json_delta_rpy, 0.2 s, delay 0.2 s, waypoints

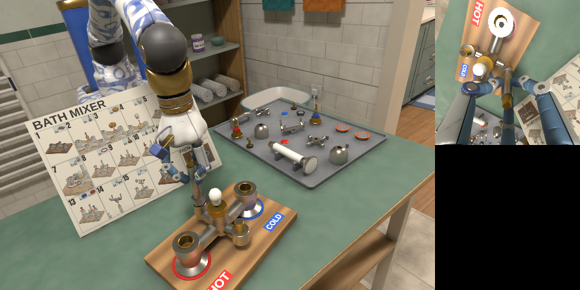R 646 -42 158, 1 0 -100, -99 -14 -1, 15, tips 0 -16 147, 14 7 146, -11 10 146. Base. Camera 1072 -220 498, -74 43 -52, 56 82 -13

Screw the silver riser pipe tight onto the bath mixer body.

{"arm": {"position": {"x": 0.0, "y": 0.0, "z": 1.0}, "rotation": {"roll": 0.0, "pitch": 0.0, "yaw": -2.4}, "grip": 0.12, "thumb": {"thumb_x": 0.0, "thumb_y": -2.0, "thumb_z": 0.0}, "index": {"index_x": 1.0, "index_y": 1.0, "index_z": 0.0}, "middle": {"middle_x": -2.0, "middle_y": 0.0, "middle_z": 0.0}}, "base": {"forward": 0.0, "left": -0.6, "turn_left": 0.0}}
